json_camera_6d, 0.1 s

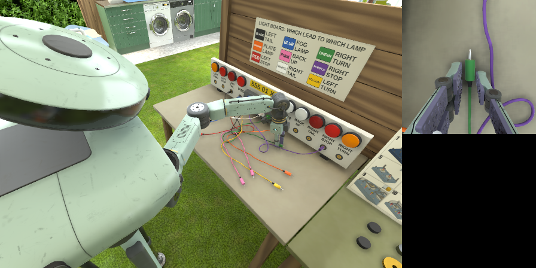R 400 44 1004, 22 75 63, -58 62 -53, 19. Base. Camera 1559, -1 -73 -68
{"arm": {"position": [0.400, 0.044, 1.004], "rotation": [0.783, 0.250, -0.570, -0.582, 0.618, -0.528], "gripper": 0.019}, "base": [0.000, 0.000, 0.000]}

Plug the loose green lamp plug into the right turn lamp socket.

{"arm": {"position": [0.400, 0.044, 1.005], "rotation": [0.783, 0.250, -0.570, -0.582, 0.618, -0.528], "gripper": 0.000}, "base": [0.000, 0.000, 0.000]}
